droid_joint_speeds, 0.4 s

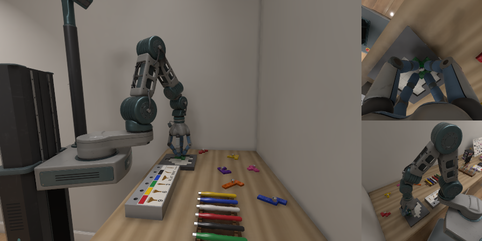R joints -11 -30 10 141 0 29 60, 412 199 47, 0 0 -100, 95 -31 0, 22, tips 0 -21 157, 21 0 157, 0 20 157, -21 0 158. Torso joints 579. Base. Camera 291 -712 340, 14 98 -13, 99 -14 -3

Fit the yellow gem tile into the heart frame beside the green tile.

[0.07, 0.10, -0.07, -0.33, 0.00, 0.39, -0.13, 0.85, 0.000, 0.000, 0.000, 0.000, 0.000, 0.000, 0.000, 0.000, 0.000, 0.000, 0.000, 0.000, 0.000, 0.000, 0.000, 0.000]
